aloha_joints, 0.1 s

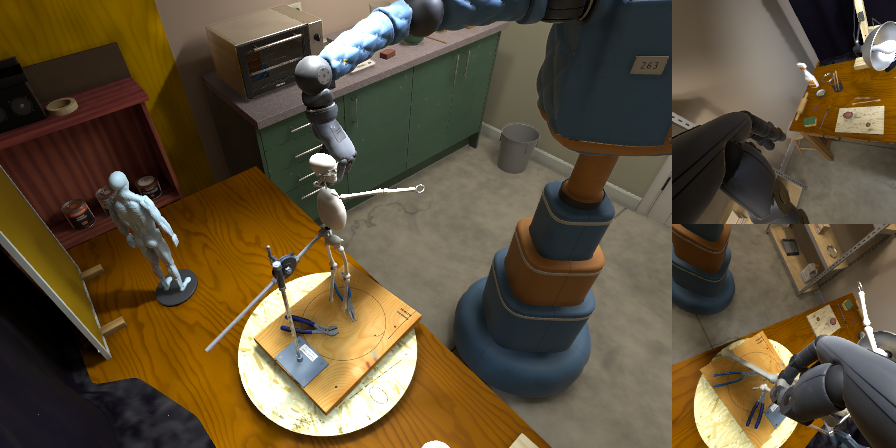R joints 98 79 -113 39 -61 78 69, 341 -768 1246, -3 -41 -91, 42 82 -39, 0, tips 25 50 120, 24 56 121, 6 32 86, -13 53 118. L joints 100 15 -78 110 67 -103 90, 433 -8 1432, 0 0 -100, -100 0 0, 96, tips 17 13 122, 29 -106 123, 6 -107 125, -18 -107 121. Torso joints 661. Camera 1081 -655 1812, -71 -10 -70, -8 99 -6
[1.750, 0.260, -1.363, 1.924, 1.164, -1.790, 1.571, 1.00, 0.017, 0.013, 0.122, 0.029, -0.106, 0.123, 0.006, -0.107, 0.125, -0.018, -0.107, 0.121, 1.712, 1.379, -1.981, 0.688, -1.060, 1.358, 1.198, 0.00, 0.025, 0.050, 0.120, 0.024, 0.056, 0.121, 0.006, 0.032, 0.086, -0.013, 0.053, 0.118, 0.661]

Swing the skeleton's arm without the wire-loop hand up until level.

[1.750, 0.263, -1.361, 1.930, 1.165, -1.791, 1.574, 1.00, 0.017, 0.013, 0.122, 0.029, -0.106, 0.123, 0.006, -0.107, 0.125, -0.018, -0.107, 0.121, 1.750, 1.303, -2.012, 0.627, -1.174, 1.456, 1.194, 0.00, 0.027, 0.061, 0.113, 0.023, 0.044, 0.117, 0.006, 0.037, 0.093, -0.013, 0.047, 0.115, 0.662]
